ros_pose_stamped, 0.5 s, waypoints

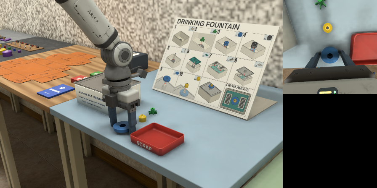R 563 39 15, 0 0 -100, 19 -98 0, 71. Camera 150 -690 444, 52 77 -37, 82 -57 -6
pose: {position: {x: 0.5634, y: 0.0388, z: 0.0153}, orientation: {x: 0.995, y: 0.098, z: -0.002, w: 0.000}}
gripper: {position: 0.0713}

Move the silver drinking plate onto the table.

pose: {position: {x: 0.5671, y: 0.0474, z: 0.0540}, orientation: {x: 0.995, y: 0.097, z: -0.006, w: 0.001}}
gripper: {position: 0.0477}
